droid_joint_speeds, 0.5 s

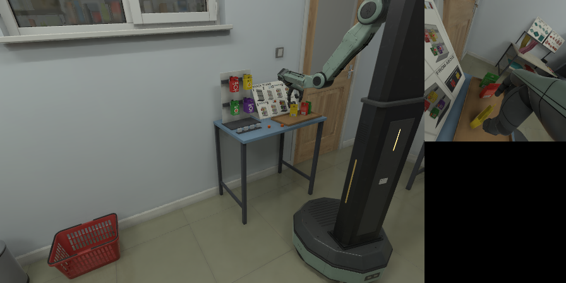R joints -14 28 69 -38 -104 103, 658 3 138, 7 -3 -100, -10 -100 2, 43, tips 19 13 149, 19 98 150, 8 52 89, -13 48 80. Torso joints 783. Base. Camera -875 985 622, 89 -16 -43, -21 -98 -8

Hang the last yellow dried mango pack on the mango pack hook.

[0.04, 0.24, -0.44, 0.19, -0.17, 0.66, 0.61, 0.000, 0.003, 0.000, 0.000, 0.000, 0.000, 0.000, 0.000, 0.000, 0.000, 0.000, 0.000, 0.000, 0.000, 0.000, 0.000]
